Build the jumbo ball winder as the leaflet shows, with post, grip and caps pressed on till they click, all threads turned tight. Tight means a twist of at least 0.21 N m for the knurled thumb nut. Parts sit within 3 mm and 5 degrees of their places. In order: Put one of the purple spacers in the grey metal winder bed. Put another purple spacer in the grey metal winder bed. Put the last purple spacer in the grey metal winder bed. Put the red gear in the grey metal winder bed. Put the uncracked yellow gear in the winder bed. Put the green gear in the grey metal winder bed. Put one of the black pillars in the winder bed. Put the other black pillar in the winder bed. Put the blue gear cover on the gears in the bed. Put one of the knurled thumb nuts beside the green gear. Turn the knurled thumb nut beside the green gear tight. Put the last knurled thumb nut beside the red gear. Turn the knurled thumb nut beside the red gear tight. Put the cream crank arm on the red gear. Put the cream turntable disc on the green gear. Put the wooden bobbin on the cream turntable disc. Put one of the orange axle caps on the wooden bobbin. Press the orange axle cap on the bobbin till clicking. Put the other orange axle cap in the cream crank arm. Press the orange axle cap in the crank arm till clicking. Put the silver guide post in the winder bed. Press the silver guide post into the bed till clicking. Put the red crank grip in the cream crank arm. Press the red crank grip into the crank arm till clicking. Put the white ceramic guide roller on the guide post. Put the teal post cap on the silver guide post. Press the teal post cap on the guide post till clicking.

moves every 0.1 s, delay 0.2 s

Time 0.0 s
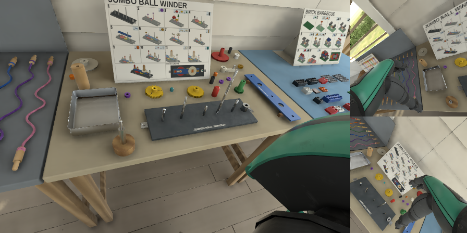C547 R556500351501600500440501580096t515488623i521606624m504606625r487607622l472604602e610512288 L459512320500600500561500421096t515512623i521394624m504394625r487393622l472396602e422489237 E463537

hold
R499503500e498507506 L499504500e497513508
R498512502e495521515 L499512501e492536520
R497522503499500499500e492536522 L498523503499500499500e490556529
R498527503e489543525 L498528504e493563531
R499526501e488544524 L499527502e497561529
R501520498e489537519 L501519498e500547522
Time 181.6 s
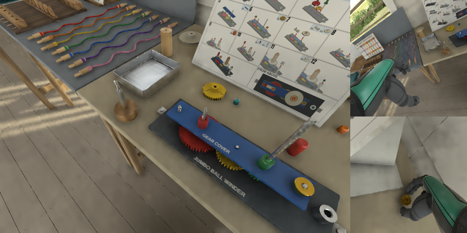C553 R628583338499600499491501600040t515519624i524574625m506574626r490540566l478539560e628530230 L388512299508600495457499410070t515496624i524411625m506411625r490460566l478461559e371524224 E500534

Rt500504500i500495500m500495500
Rt500504500i500495500m500495500
Rt500504500i500495500m500494500
Rt500505500i500495500m500494500
Rt500499500i500495500m500499500
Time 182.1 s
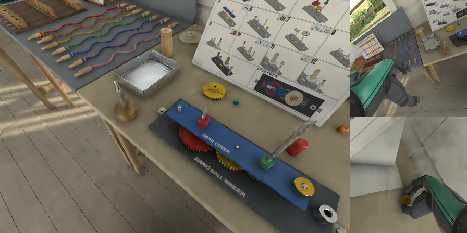C553 R628584338499600499491501600026t515525625i524566625m506566626r490540566l478539560e628530230 L388512299508600495457499410070t515496624i524411625m506411625r490460566l478461559e371524224 E500534

Rt500503500i500499500m500498499
Rt501508498i499498499m500496498r500500499l501500499
Rt501509498r500500497l501500497
Rt500507498m500497499
Rr500500497l500500497
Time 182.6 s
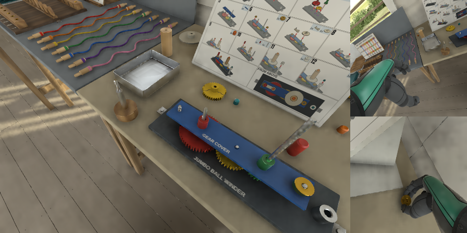C553 R628583338499600499491501600023t515526625i524564626m506565626r490540565l479539559e628530231 L388512299508600495457499410070t515496624i524411625m506411625r490460566l478461559e371524224 E500534

Rr500500497
Rr500501498l500501498
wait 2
R500498500r500501499l500501499
R500497500
R500494500
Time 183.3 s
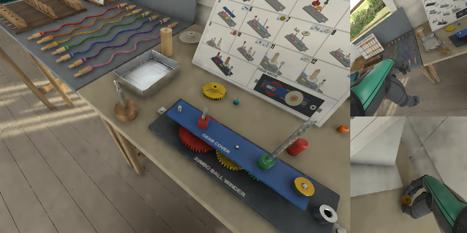C553 R628584338499600499491501600023t515526624i524564625m506565626r490541561l479540555e628530230 L388512299508600495457499410070t515496624i524411625m506411625r490460566l478461559e371524224 E500534

R500492498
R501486490501496500500
R502481479500491500500
R503479467500486500500
R503483460500483501500i500497499m500496498r500500499e502499469
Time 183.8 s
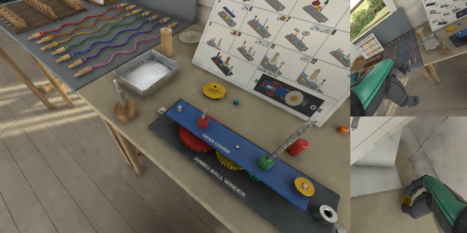C553 R628580336500600500489500599023t515526624i524564625m506565626r490542560l478541554e628530229 L388512299508599495457499410070t515496624i524411625m506411625r490460566l478461559e371524224 E500534

R503486457500481501500t500507498l500500499e501502468
R503488456500481501500t500508498r500501498
R502487456500481500500l500500499
R499488456499480500500
R491486460499480501500l500500499
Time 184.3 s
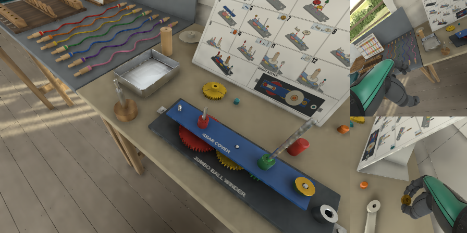C553 R630572318500600500462499592023t515527624i524564625m506565625r490542559l478541553e628529214 L388512299509600495457499410070t515496624i524411625m506411625r490460566l478460559e371524224 E500534

R481486464499480501500
R470487475499481500500
R462489486499481500500
R456490496499480501500e502503508
R455492502499480501500
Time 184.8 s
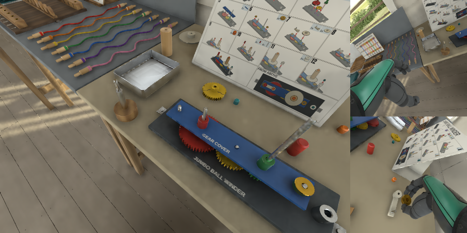C553 R624566299500600500434500575023t515527624i524564625m506565625r490542558l478541552e626530202 L388512299508600495457499410070t515496624i524411625m506411625r490460566l478461559e371524224 E500534

R455493506499480500500
R455494506499481500500
R455493506500481500500
R455493506500481501500
R456493506500481500500
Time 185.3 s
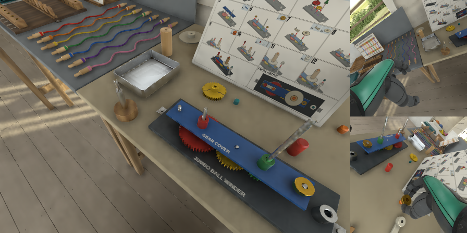C553 R602562299501600499412501548023t515527624i524564625m506565625r490542558l478541552e628530209 L388512299508600495457499410070t515496624i524411625m506411625r490460566l478461559e371524224 E500534

R456493506500481500500
R455493506500481500500
R455493506500481501500
R455493506500481501500
R456493506500481500500
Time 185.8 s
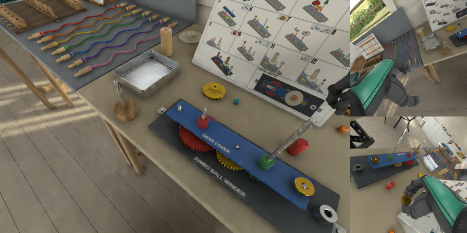C553 R580559302502600499401502517023t515527624i524564625m506565625r490542558l478541552e628528224 L388512299508600495457499410070t515496624i524411625m506411625r490460566l478461559e371524224 E500534

R456493506500481500500e491492541
R456493507500481500500e487491542
R456493507500481500500
R455493506500481500500
R455493505500481501500
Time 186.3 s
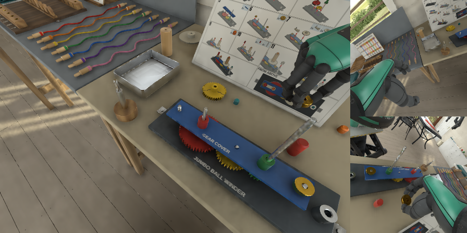C553 R558555305502600499401502483023t515527624i524564625m506565625r490542558l478541552e624525244 L388512299508600495457499410070t515496624i524411625m506411625r490460566l478461559e371524224 E500534

R455493506501481501500
R456494506501481500500e471492540
R456493506500481500500e467491539
R456493506500482500500e464492537
R455493506500481500500e460494535
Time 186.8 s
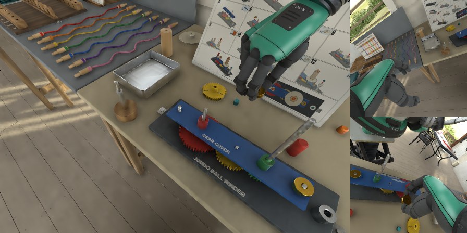C553 R536552307502600500413502452023t515527624i524564625m506565625r490542558l478541552e612523266 L388512299508600495457499410070t515496624i524411625m506411625r490460566l478460559e371524224 E500534

R455495505501481500500e457494532
R456497505501481500500e455495529
R458506505501481500500e455499525
R462516505500481500500e457505521
R473526504500482500500e466511515
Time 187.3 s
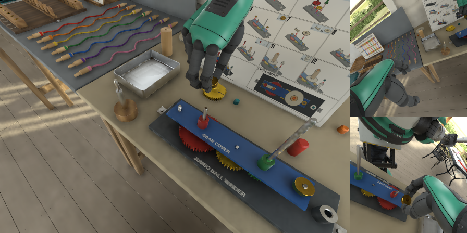C553 R513549310502600501433502426023t515527624i524564625m506565625r490542558l478541552e591519283 L388512299508600495457499410070t515496624i524411625m506411625r490460566l478460559e371524224 E500534

R486531502500485500500e479513509
R495529500501490501500e491512504
R499522500501494501500e497509502
R501511500
hold
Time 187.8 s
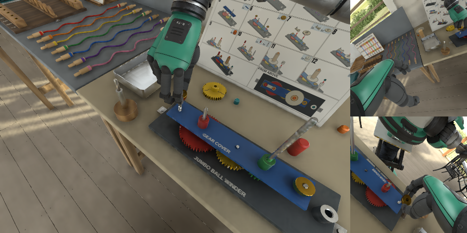C553 R501561312501600501456501410023t515527624i524564625m506565625r490542558l478541552e576524290 L388512299508600495457499410070t515496624i524411625m506411625r490460566l478461559e372524224 E500534

R500499500
hold
hold
R501502499500500499500t501511497i499495498m500494498r499500499
R502504499501500498500t501513497i499494498m500493498l501501499
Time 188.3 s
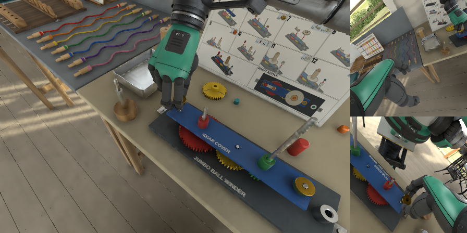C553 R501564312501600501458501409023t515527624i524564625m506565625r490542558l478541552e576525290 L388512299508600495457499410070t515496624i524411625m506411625r490460566l478461559e371524224 E500534

R502504499r500501498
R501502500t501511498i499495499m500494498l500501499
R501501500t501509498i499496499m500495498
R501500499
R500500498
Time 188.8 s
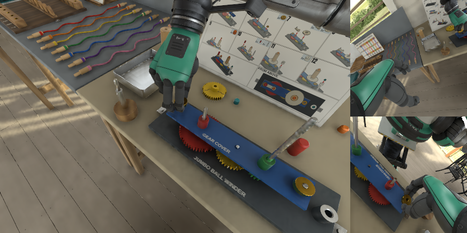C553 R502566312503600502458503409022t515527624i524564625m506565626r490543556l478542551e576525290 L388512299508600495457499410070t515496624i524411625m506411625r490460566l478461559e371524224 E500534

R499500498t500509498
hold
R498501499
R498501500
R499501501
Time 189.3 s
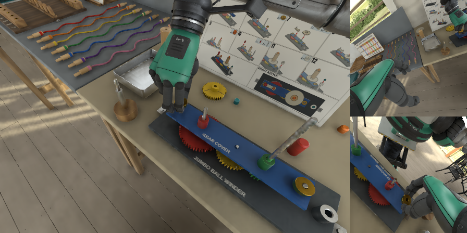C553 R502566311503600502458503409022t516527624i524564625m506564625r490543556l478542551e576525290 L388512299508600495457499410070t515496624i524411625m506411625r490460566l478461559e371524224 E500534

R500500502
R501500502
R502500501
R503500500
R501501499t500510498i499495499m500494498
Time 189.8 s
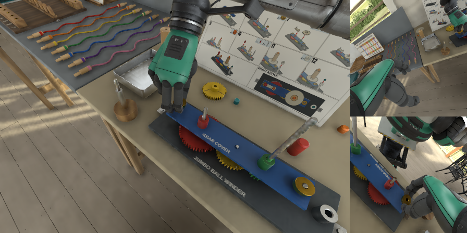C553 R502567312502600502459503409022t515527624i524564625m506565625r490543556l478542551e576526290 L388512299508600495457499410070t515496624i524411625m506411625r490460566l478461559e371524224 E500534

Rt500511497i499494499m500493498
R500501499t501513497m500492498
Rt501511498i499495499m500493498
Rt501509498i499496499m500494498
hold
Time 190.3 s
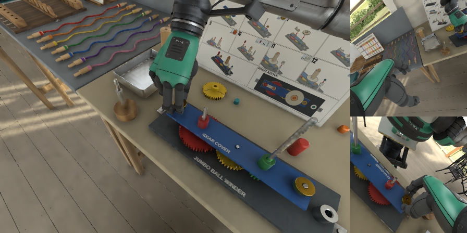C553 R502567311502600502458503409022t515527624i524564625m506565626r490543556l478542551e576526290 L388512299508600495457499410070t515496624i524411625m506411625r490460566l478461559e371524224 E500534

hold
R500501500t501514496i499494498m499492497
R500502500501500500500t501516496i499493498m499491497
R501503500
R501503499
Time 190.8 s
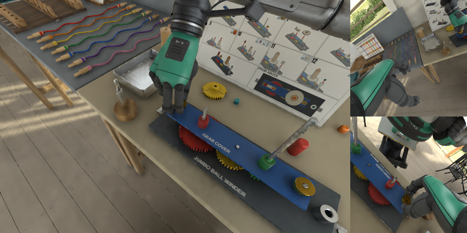C553 R502567311502600502458503409022t515527624i524564625m506565626r490543556l478542551e576526290 L388512299508600495457499410070t515496624i524411625m506411625r490460566l478460559e372524224 E500534

R500502500499500500500i499492498
R500501501498501501500
R499500501498508501500
R500499500499515501500t501517495m500491496
R500499500500519501500e516497494
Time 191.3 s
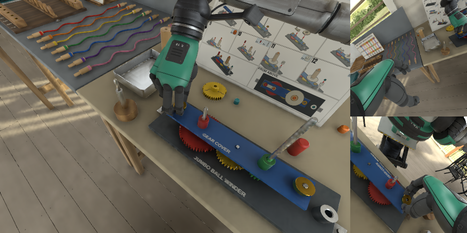C553 R502569312502600501457502410021t515528624i524563625m506565626r490543556l478542551e576527290 L388512299509599495457499410070t515496624i524411625m506411625r490460566l478461559e372524224 E500534

R500499501500520501500
R499499501500520500500t502518494i498492497m500490496
R499499501500522501500t502520494i498491497m500489496
R500499501500535500500t502522493i498489496m500488495e528496486
R500499501500549500500
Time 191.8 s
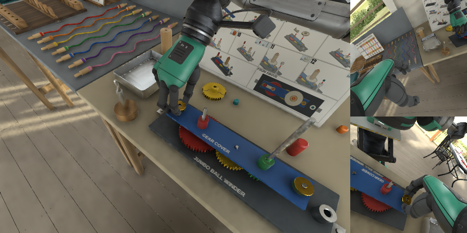C553 R501569312502600500430501428021t515528624i524563625m506564626r490543556l478542551e583527288 L388512299508600495457499410070t515496624i524411625m506411625r490460566l478460559e371524224 E500534

R501499500501557500500e538486475
R501499500501555501500t501518494i498492497m500491496
R500499500501537502500t500507498i499497499m500496499
R500499500500516501500t501500500i500501500m500501500
Rt501499500i500501500
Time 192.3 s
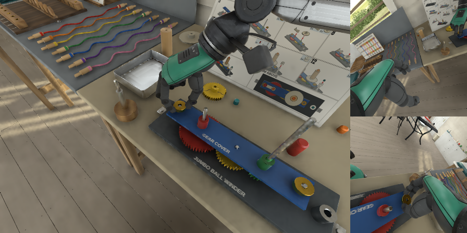C553 R501569312501600499400501503021t515528624i525563625m506564625r490543556l478542551e599523278 L388512299509599495457499410070t515496624i524411625m506411625r490460566l478461559e371524224 E500534

Rt501499500i500502500m500502500
R500499500t500498500i500502500m500502500
Rt500496500i500506500m500505500r500499501l500500501
Rt500494500i499508500m500506500r500498503l501498503
Rt500496500i499506500r500497505l501497504
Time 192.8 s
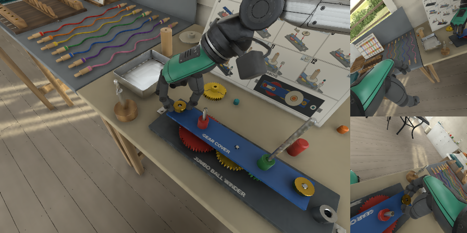C553 R501569312501600499400501510027t515525624i525566625m506567626r490543556l478542551e601521277 L388512299508600495457499410070t515496624i524411625m506411625r490460566l478461559e371524224 E500534

Rr500498506l500499503
Rr500500504l500500502
R495499500m500500499r500500504l500500502
R490499500t500499500i500501500m500501499
R489499496l500500502e493496505
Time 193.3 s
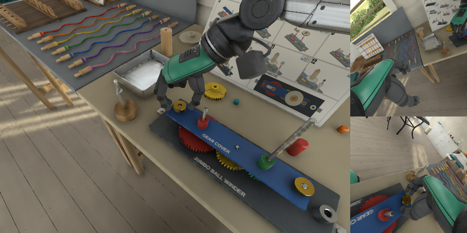C553 R501569312501600499400501510038t515520624i524573625m506573626r490541563l478540555e601521277 L388512299508600495457499410070t515496624i524411625m506411625r490460566l478461559e371524224 E500534

R490499491500499500500t500499500i500502500m500502500r500500502e497495502
R488500490500498500500t501503500l501500502e494496504
R486499492500497500500l501499502
R484500497t502507499m500501500
R484500502500498501500t500510499
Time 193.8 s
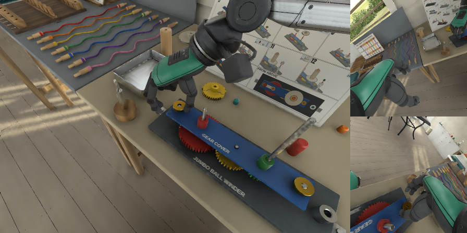C553 R496569309501600499400501508048t515512625i524575625m506575625r490540566l479540558e598520279 L388512299508600495457499410070t515496624i524411625m506411625r490460566l478460559e371524224 E500534

R487500509500498501500t498511499
R491499513501497500500t495510499
R498500516501497500500t493506499
R505500515500497500500t492500499
R510500510t498496500
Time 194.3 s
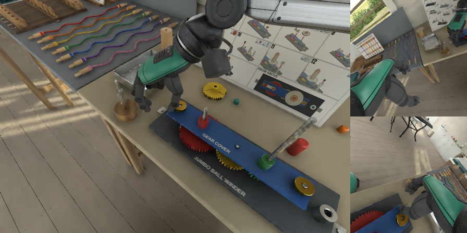C553 R490569312501600500400501504037t518524624i524575625m506575625r490540566l479539559e592520283 L388512299508600495457499410070t515496624i524411625m506411625r490460566l478460559e372524224 E500534

R513500505500498500500t499493501
R514500500500497500500t501492501
R515500496500497500500t502490502e511499493
R513501490500498500500t503488502
R509501486500498500500t506489502
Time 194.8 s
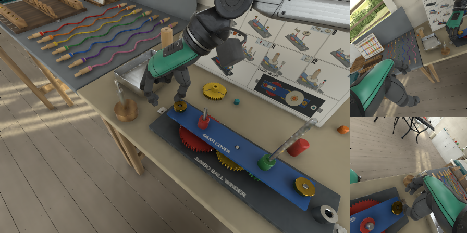C553 R495569315501600499400501500035t511525623i524575625m506575625r490540566l479539559e594522282 L388512299509599495457499410070t515496624i524411625m506411625r490460566l478460559e372524224 E500534

R503501483t508493501
R497500484500498500500t508498501
R492499488500497500500t504501500
R488499491t502504500
R487500496499498500500t499505499
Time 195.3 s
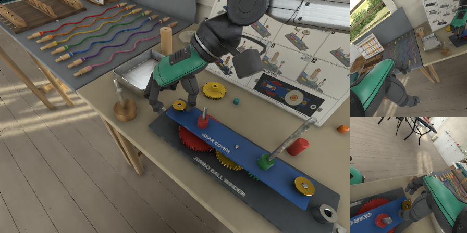C553 R497569309501600500400501496049t517511625i524575625m506575625r490540566l479539559e597522279 L388512299508600495457499410070t515496624i524411625m506411625r490460566l478461559e371524224 E500534

R486500501500498500500t498507499
R488500507500497500500t496507499
R491500511t494506500
R496500515500498500500t491506500
R502500517501497500500
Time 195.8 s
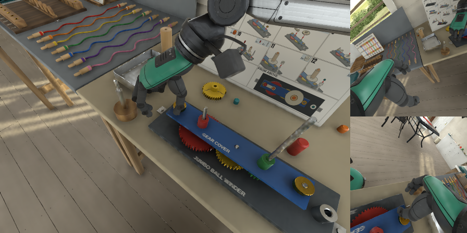C553 R491569308501600499400501492044t523516624i524575625m506575625r490540566l479539559e593522283 L388512299508600495457499410070t515496624i524411625m506411625r490460566l478461559e371524225 E500534

R509500514t490498500e500501500
R514500509500497500500t493495500e505500497
R516500503500497500500t495493500
R516500498500497500500t498491500
R513501493500498500500t501491501
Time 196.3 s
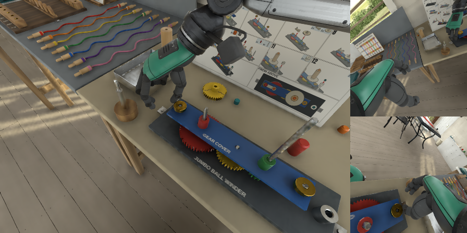C553 R493569314501600499401501488035t511526623i524575625m506575625r490540566l479539559e591523284 L388512299509599495457499410070t515496624i524411625m506411625r490460566l478461559e372524224 E500534

R511501488500498500500t504491501
R505501485500498500500t507493501
R500500484499498500500t509497501
R494500486499498500500t509501501
R490500489499497500500t508505501
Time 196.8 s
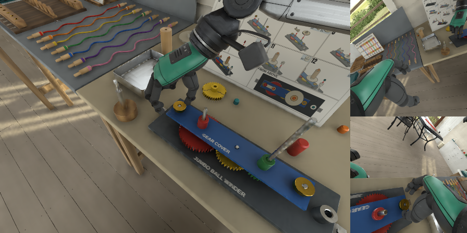C553 R498569310500600500401500484048t509512624i524575625m506575625r490540566l479539559e596524281 L388512299508599495457499410070t515496624i524411625m506411625r490460566l478460559e371524224 E500534

R487500493500497500500t506508500
R485500497t503511500
R486500504500498500500t500512499e486497508
R488500510500497500500t497512499
R494499514t494509499
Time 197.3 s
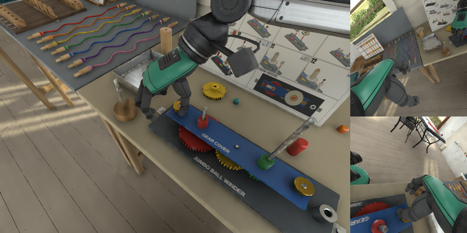C553 R493569306501600499402501480047t522513625i524575625m506575625r490540566l479539559e593524283 L388512299508600495457499410070t515496624i524411625m506411625r490460566l478460559e371524224 E500534

R501500515500498500500
R507500513500497500500t493500500
R511500510t494497501
R509500506501498500500t494492501
Rt497489501
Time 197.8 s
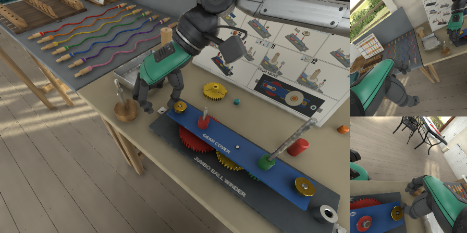C553 R491569312501600499403501476032t518528623i524575625m506575625r490540566l479539559e589524285 L388512299509599495457499410070t515496624i524411625m506411625r490460566l478460559e372524224 E500534

Rt500488501
Rt501489501
Rt502490501
R502500499t504492501
R505500498
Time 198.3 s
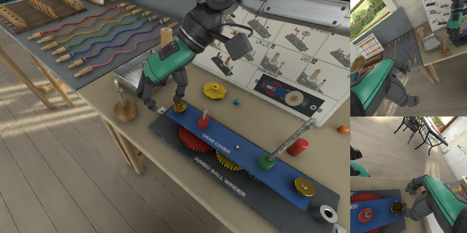C553 R493569314501600500403501474040t511520624i524575625m506575625r490540566l479539559e589525285 L388512299509599495457499410070t515496624i524411625m506411625r490460566l478461559e372524224 E500534

R510500497500499500500t505495501
R513501494499498500500t506496501
R512501490499498500500t507498501
R507500486500498500500t507501500
R503499485500498500500t504503500e506496496
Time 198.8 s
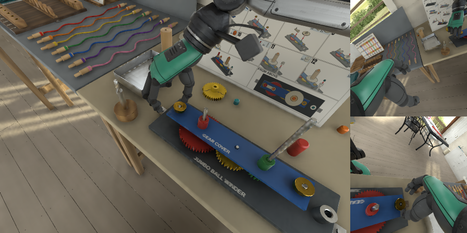C553 R497569313501600499404501472048t514512625i524575625m506575625r490540566l479539559e592525283 L388512299509599495457499410070t515496624i524411625m506411625r490460566l478460559e371524224 E500534

R497499486500498500500t502505499
R493500489500498500500t500505499
R489500492500498500500t499506499
R486499496500497500500t498506500
R485499501500497500500t496506500
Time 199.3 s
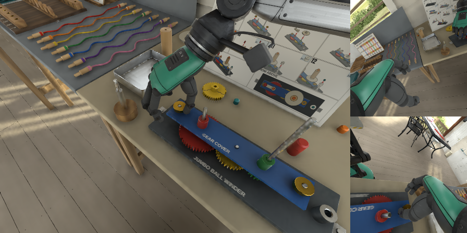C553 R497569307501600500405501469046t519514625i524575625m506575625r490540566l479539559e594525282 L388512299508600495457499410070t515496624i524411625m506411625r490460566l478460559e371524224 E500534

R487499507t495506500
R491500512500498500500t492505499
R497500516500497500500t491502499
R503501515500497500500t491498500
R509501512500497500500t494495501
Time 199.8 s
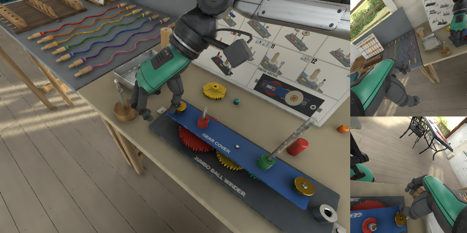C553 R491569308501600499406501465036t518524624i524575625m506575625r490540566l479539559e588525285 L388512299508600495457499410070t515496624i524411625m506411625r490460566l478460559e372524224 E500534

R513500508t497493501
R515500503500498500500t500491501
R514500497500498500500t502493501e511498494
R513500492500497500500t504493501
R510499488t507495501
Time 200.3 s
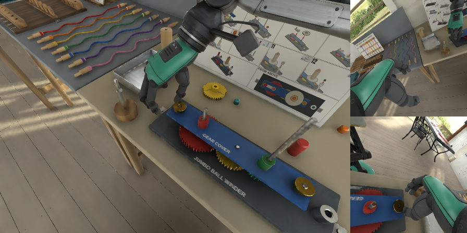C553 R495569312501600499408500461039t508521624i524575625m506575625r490540566l479539559e588526285 L388512299509599495457499410070t515496624i524411625m506411625r490460566l478460559e372524224 E500534

R505500485500498500500t509498500
R499500484500498500500t509501500
R494500486500497500500t507504500
R489499489t505507500
R486499494500498500500t501507500
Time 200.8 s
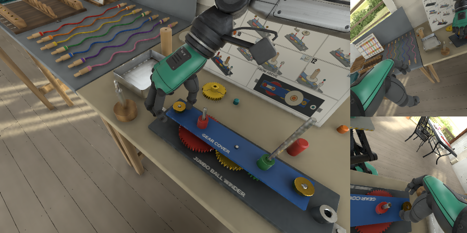C553 R498569307501600500409501458049t516511625i524575625m506575625r490540566l479539559e592526283 L388512299508600495457499410070t515496624i524411625m506411625r490460566l478461559e371524224 E500534

R485499499500497500500t499509499
R486499505500497500500t496509499
R489500510500497500500t494508499
R494500515t492504500
R501500515500498500500t491499500e493498503
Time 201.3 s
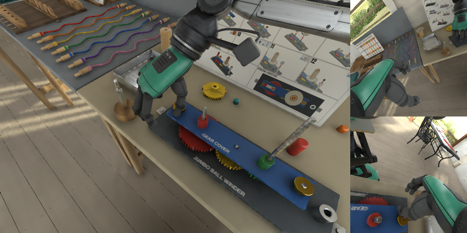C553 R492569306501600499411501454039t523521624i524575625m506575625r490540566l479539559e588526286 L388512299508600495457499410070t515496624i524411625m506411625r490460566l478460559e371524224 E500534

R507500514500498500500t492496501
R512500510500497500500t493492501
R515500506500497500500t496489502
R516501500t499489501
R515501494500498500500t502488501
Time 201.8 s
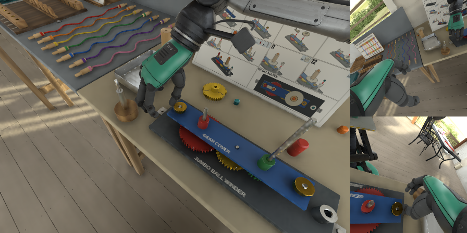C553 R494569311501600499413500450034t510527623i524575625m506575625r490540566l479539559e585526287 L388512299509599495457499410070t515496624i524411625m506411625r490460566l478461559e372524224 E500534

R512501489500498500500t506490501
R507501486500497500500t508495501
R501500485t509499501
R496500486500498500500t506503500
R491499489500498500500t504506500
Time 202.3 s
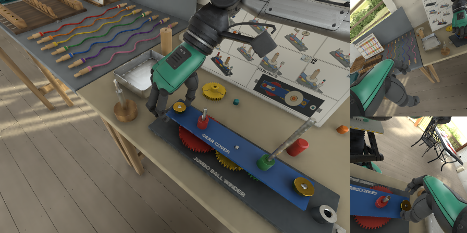C553 R499570308501600500416500446049t513511625i524575625m506575625r490540566l479539559e590527285 L388512299508599495457499410070t515496624i524411625m506411625r490460566l478461559e371524224 E500534

R487500492500497500500t502509500e491496505
R486499498500497500500t500509500
R485500503t497510499
R488499509500498500500t494508499
R492500514500497500500t490504499
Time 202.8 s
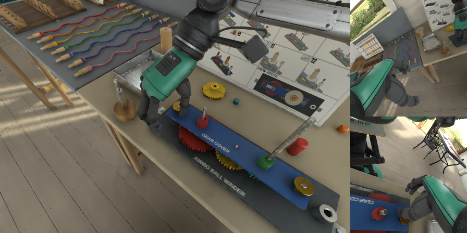C553 R494569304501600500418501443045t524515625i524575625m506575625r490540566l479539559e588526286 L388512299508600495457499410070t515496624i524411625m506411625r490460566l478460559e371524224 E500534

R499500516500497500500t492499500
R506500515500497500500t493496501
R512500512t496494501i500499500m500499500
R515500509500498500500t498492502m500500501
R517501503500498500500i500498500m500498500
